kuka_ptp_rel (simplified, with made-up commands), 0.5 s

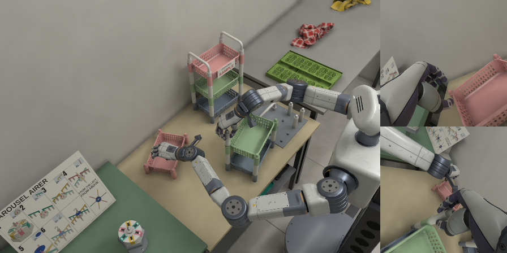R joints 81 3 -61 87 56 -87 33, 556 127 267, 0 0 -100, 76 65 0, 15, tips 15 31 124, 24 59 125, 6 63 125, -10 42 57, -22 42 52. L joints 72 39 -76 69 20 -43 66, 810 303 145, 48 8 -87, -86 -15 -49, 42, tips 15 -18 125, 21 -75 125, 4 -75 125, -13 -76 121, -27 -78 109. Torso joints 588. Base. Camera 38 945 1508, 43 -48 -77, -81 -58 -9

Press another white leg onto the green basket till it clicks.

R: PTP_REL {A1 -1.39, A2 0.41, A3 -0.74, A4 0.73, A5 -0.95, A6 0.86, A7 0.26}
R: GRIP(0.1)
R: SET_thumb({thumb_x 2.4, thumb_y 14.2, thumb_z -8.0})
R: SET_index({index_x -1.1, index_y -6.7, index_z -3.4})
R: SET_middle({middle_x -0.7, middle_y -8.3, middle_z -4.7})
L: PTP_REL {A1 0.00, A2 -0.12, A3 -0.02, A4 -0.25, A5 0.06, A6 0.13, A7 -0.07}
L: GRIP(42.7)
